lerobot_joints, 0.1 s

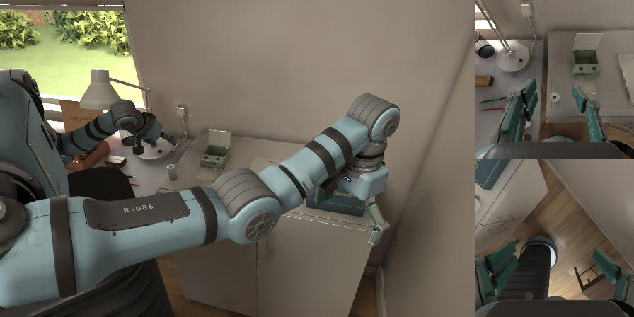R joints 69 0 45 0 -114 0, 553 -212 258, 0 0 -100, 0 -100 0, 120. L joints -6 37 134 4 -102 59, 349 405 178, 45 45 -77, 71 -71 0, 63. Torso joints 426. Camera 182 -484 722, 36 72 -59, 88 -47 -4
{"right_j1.pos": 69.0, "right_j2.pos": 0.0, "right_j3.pos": 45.3, "right_j4.pos": 0.0, "right_j5.pos": -114.3, "right_j6.pos": 0.0, "right_grip.pos": 100, "left_j1.pos": -6.0, "left_j2.pos": 36.8, "left_j3.pos": 134.1, "left_j4.pos": 3.7, "left_j5.pos": -102.0, "left_j6.pos": 59.1, "left_grip.pos": 52, "t1.pos": 426.3}

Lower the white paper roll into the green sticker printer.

{"right_j1.pos": 69.7, "right_j2.pos": 0.0, "right_j3.pos": 45.0, "right_j4.pos": 0.0, "right_j5.pos": -114.7, "right_j6.pos": 0.0, "right_grip.pos": 100, "left_j1.pos": -5.4, "left_j2.pos": 37.4, "left_j3.pos": 134.6, "left_j4.pos": 4.5, "left_j5.pos": -103.0, "left_j6.pos": 59.3, "left_grip.pos": 52, "t1.pos": 401.9}
